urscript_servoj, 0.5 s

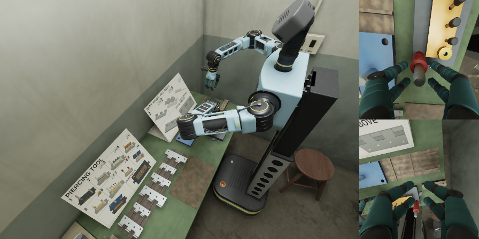R joints 80 53 -89 116 -99 86 -16, 420 -184 221, 0 0 -100, -19 -98 0, 18, tips 18 -17 131, 19 17 131, -19 17 131, -19 -16 131. L joints 76 29 -114 115 -117 68 -81, 319 64 82, 0 -1 -100, -100 -7 0, 41, tips 19 28 131, 19 -29 131, -19 -26 130, -19 26 130. Torso joints 791. Base. Camera 84 742 1002, 37 -54 -75, -87 -49 -8
servoj([1.3959, 0.9309, -1.5565, 2.0195, -1.7205, 1.5039, -0.2846]) # right
rq_move(215) # right
set_thumb([0.018, -0.017, 0.131]) # right
set_index([0.019, 0.017, 0.131]) # right
set_middle([-0.019, 0.017, 0.131]) # right
set_ring([-0.019, -0.016, 0.131]) # right
servoj([1.3213, 0.5042, -1.9942, 2.0152, -2.0382, 1.1901, -1.4194]) # left
rq_move(161) # left
set_thumb([0.019, 0.028, 0.131]) # left
set_index([0.019, -0.029, 0.131]) # left
set_middle([-0.019, -0.026, 0.130]) # left
set_ring([-0.019, 0.026, 0.130]) # left
set_torso([0.791])
set_base([0.000, 0.000, 0.0000])

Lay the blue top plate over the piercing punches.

set_index([0.019, 0.016, 0.131]) # right
set_ring([-0.019, -0.017, 0.131]) # right
servoj([1.3870, 0.5377, -1.9488, 2.0998, -1.9697, 1.2491, -1.4116]) # left
rq_move(164) # left
set_index([0.019, -0.028, 0.131]) # left
set_middle([-0.019, -0.027, 0.131]) # left
set_ring([-0.019, 0.027, 0.130]) # left
set_base([0.000, 0.000, -0.0004])
